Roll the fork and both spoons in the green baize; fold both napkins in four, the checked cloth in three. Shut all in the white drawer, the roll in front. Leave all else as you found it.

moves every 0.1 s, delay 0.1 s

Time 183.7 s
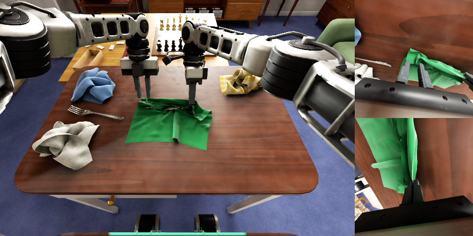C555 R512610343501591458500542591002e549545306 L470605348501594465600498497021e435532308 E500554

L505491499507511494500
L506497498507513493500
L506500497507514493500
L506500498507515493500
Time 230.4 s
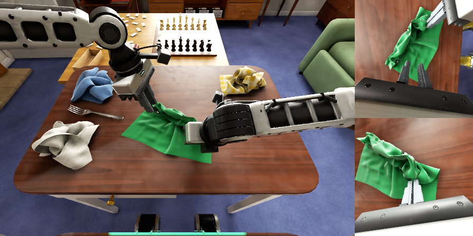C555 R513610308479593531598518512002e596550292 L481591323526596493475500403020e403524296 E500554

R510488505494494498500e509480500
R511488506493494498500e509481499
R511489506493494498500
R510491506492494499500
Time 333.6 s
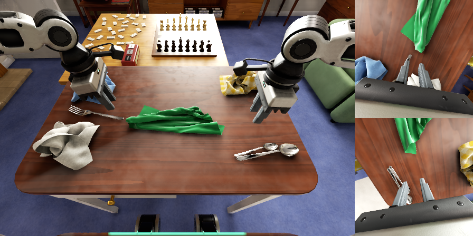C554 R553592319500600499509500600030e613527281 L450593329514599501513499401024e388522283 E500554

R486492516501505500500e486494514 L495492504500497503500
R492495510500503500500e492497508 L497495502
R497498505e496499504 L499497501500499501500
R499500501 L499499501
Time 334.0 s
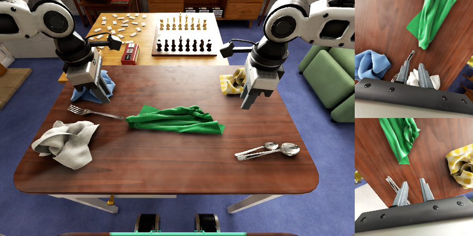C555 R546588326501600500517500599030e607524288 L448588330510600501517499402024e389520283 E500554

hold
L500501500
hold
hold
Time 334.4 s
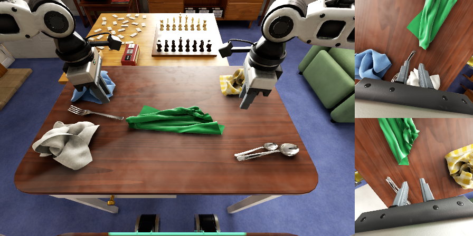C555 R546588326500600500517500599030e606524288 L447588330509600501518500402024e389520283 E500554

hold
R501500500
hold
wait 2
R500501500500503500497 L501501500500499500503
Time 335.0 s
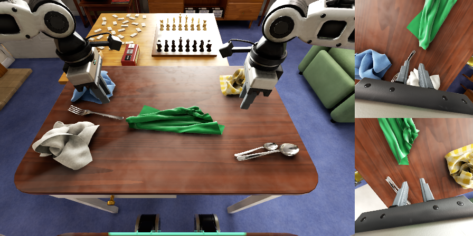C555 R546588326500600500517500599030e606524288 L447588330509600501518500402024e389520284 E500554

R499501500500506500500 L502501501500497500500
R499503499500509500500 L505502502500495501500
R499504498500513500500 L507503503499493501500
R499505498500516500500 L508505503499491501500
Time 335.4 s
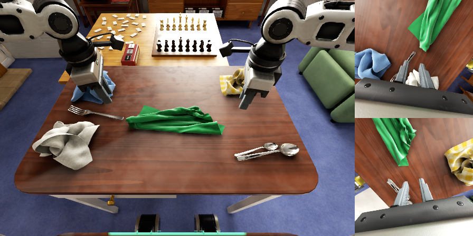C554 R546589326500600500527500596027e606525288 L449589331508600502523500403027e390520284 E500554

R498505498500518500500 L508505503499490501500
R498505497500519500500 L508504504500489501500e509497508
R498505497500519500500 L508504504500489501500
R498505497500518500500 L509504503499490501500
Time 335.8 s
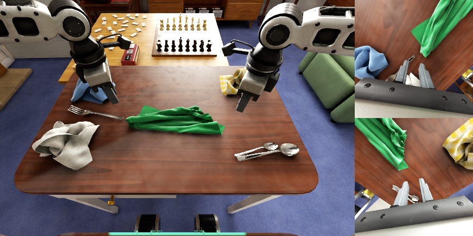C555 R545591325500600500552500585027e606526288 L452591333506600502538499408027e393520288 E500554

R498505498500518500500e499499501 L509505503499490501500
R498505498501518500500 L509505504499490501500
R498505498501518500500 L508505504500490501500
R499505498500518500500 L508505503500490501500
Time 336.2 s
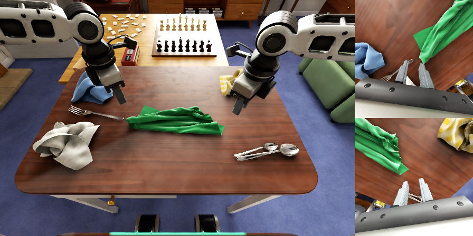C554 R544594324500600500573499568027e606526288 L456594334505600501552499415027e397520292 E500554

R499505498500518500500 L509504503499490501500
R498505497500518500500 L509504503499489501500
R498505497500519501500 L509504503500489501500
R498505498500519501500 L508504504500490501500
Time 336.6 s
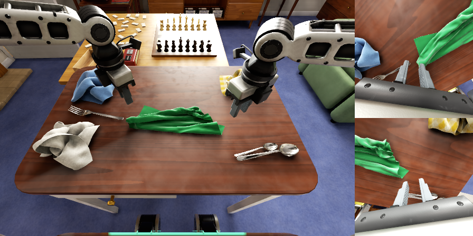C555 R544596323500600500589500545027e606528288 L460596335503600501565499424027e401521295 E500554

R498505498500518500500 L508505504499490501500
R498506498500518500500e499500502 L509505503499490501500
R498506498500518500500e499499501 L509505503500490501500e512500507
R498506498500518500500 L509506503500490501500
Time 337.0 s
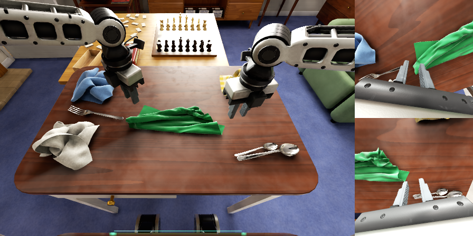C555 R543598322500600500598500518027e606528289 L464597337501600500576499435027e405522297 E500554

R498508497500518500500 L510508504500490500500
R498512497500518500500 L511513504499490500500
R497515498500518500500 L511515505500490500500
R497515499500517500500 L511516504500490500500
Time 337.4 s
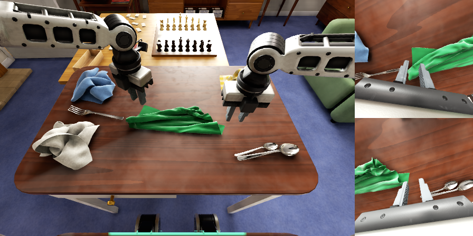C555 R542602321500600500600500491027e605530289 L468602339500600499585499447027e411523300 E500554

R497514498500515500500 L510515503500491500500
R498510499500511500500 L507512502500494500500
R499507499500507500500 L504507502500497500500
R499503500500504500500 L502503501500498500500
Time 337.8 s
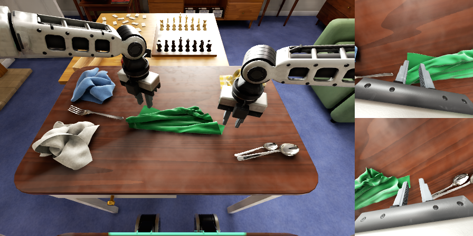C555 R541608320500600500596500471027e604534290 L472608340500600499591500457027e416527303 E500554

L501501500
hold
hold
R500503500 L500502500
R499507500 L500504500
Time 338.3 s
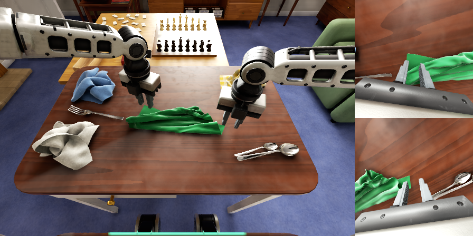C555 R541608320500600500595500469027e603534290 L472608340500600499591499458027e416528303 E500554

R499511499 L501506500
R498513499 L501507501
R496511500 L500507501
R494508501e494501505 L500507501
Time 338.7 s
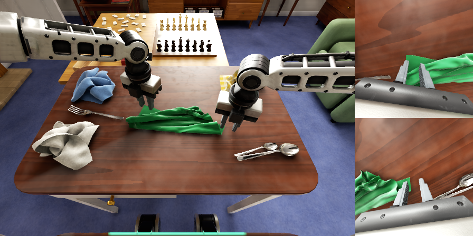C555 R540614320500600500595500469027e602537291 L472611340500600499591500458027e417529303 E500554

R492504502 L500506500
R491501503 L500506500
R490500502 L500505500e502500501
R491501502 L500505500e501499500
